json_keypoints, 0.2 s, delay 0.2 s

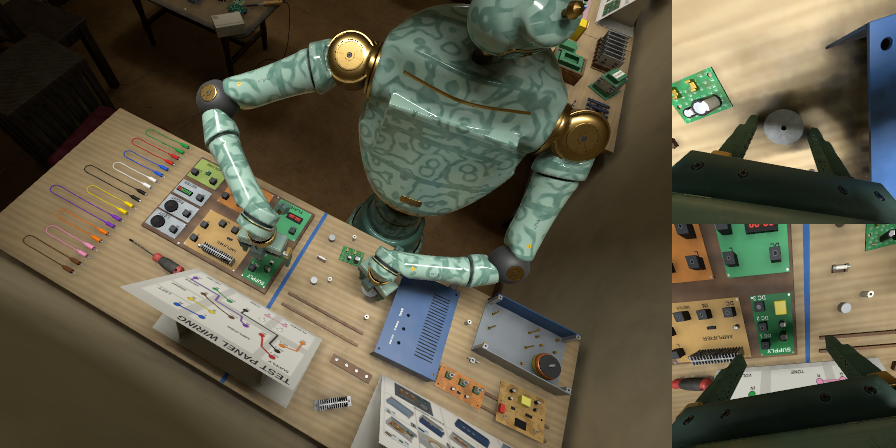R 394 -313 130, 0 1 -100, 0 100 1, 110. L 337 -12 15, -1 0 -100, 55 83 -1, 70. Base. Camera 691 -104 1034, -45 -7 -89, -33 94 10
{"right": {"points": [394.0, -314.3, 249.8, 394.5, -378.4, 129.3, 394.0, -248.4, 130.3]}, "left": {"points": [337.9, -12.1, 134.5, 361.4, 25.3, 14.2, 311.6, -49.6, 14.8]}, "base": [0.0, 0.0, 0.000]}

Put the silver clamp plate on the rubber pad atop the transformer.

{"right": {"points": [393.8, -314.0, 250.0, 394.4, -378.1, 129.5, 393.8, -248.1, 130.5]}, "left": {"points": [337.6, -11.6, 131.9, 361.7, 25.3, 11.6, 311.9, -49.6, 12.2]}, "base": [0.0, 0.2, 0.000]}
